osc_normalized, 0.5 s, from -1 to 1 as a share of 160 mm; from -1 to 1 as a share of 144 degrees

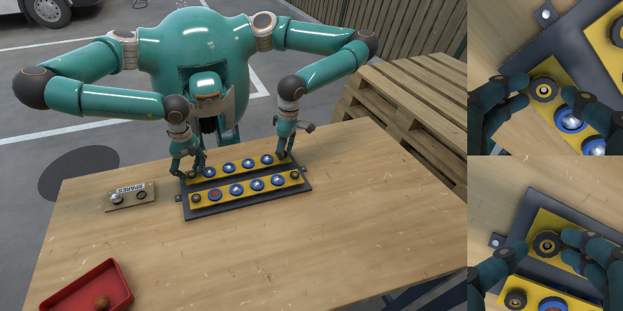R 368 -108 911, -1 -1 -100, -49 87 0, 31, tips 0 -25 145, 12 23 146, -12 23 146. L 367 204 910, 0 0 -100, 76 -65 0, 31, tips 0 25 145, 12 -24 147, -12 -23 147. Base. Camera 924 -73 1493, -70 14 -70, 24 97 -5

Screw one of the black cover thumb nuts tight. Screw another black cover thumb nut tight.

[0.005, 0.016, -0.009, 0.001, 0.000, 0.445, 0.50, 0.000, 0.000, 0.000, 0.000, 0.000, 0.000, 0.000, 0.000, 0.000, -0.001, 0.014, -0.012, -0.002, 0.000, 0.445, 0.51, 0.000, 0.000, 0.000, 0.000, 0.000, 0.000, 0.000, 0.000, 0.000, 0.000, 0.000, 0.000]
